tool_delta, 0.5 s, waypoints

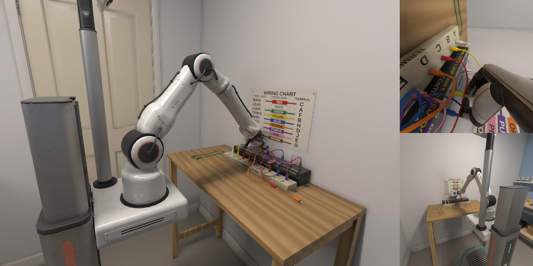R 395 362 1135, 78 55 29, -34 -1 94, 1, tips 24 50 155, 25 83 157, 9 62 105, -14 57 94, -31 55 85. Base. Camera 472, 0 24 97, 100 -1 0

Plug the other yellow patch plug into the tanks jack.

R500500500499500501499t501508498i501492498m500500499r500500500l500500500 B500500500
